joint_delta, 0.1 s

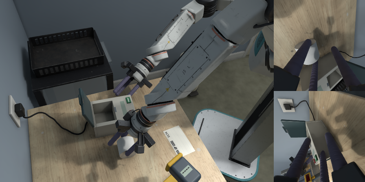R joints 80 -15 78 62 46 17 -100, 599 462 954, 32 85 -41, 56 -52 -65, 50. L joints 156 29 -39 113 10 0 -110, 491 661 950, 39 31 -87, 67 54 50, 67. Torso joints 753. Camera 312 997 1694, 24 -60 -76, -91 -42 5

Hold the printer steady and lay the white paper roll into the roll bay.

R504497491497509503496499 L515487494506502489506491
